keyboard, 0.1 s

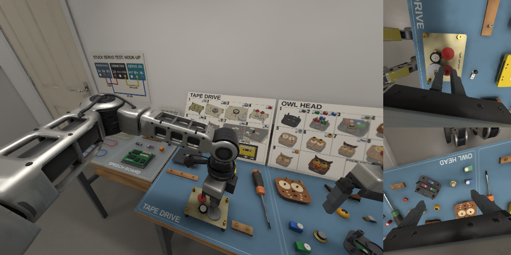R 374 303 148, 0 100 0, -95 0 31, 110. L 73 382 234, 0 100 0, 51 0 86, 17. Base. Camera 435, 0 49 87, 100 0 0

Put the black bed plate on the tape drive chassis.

L> z4
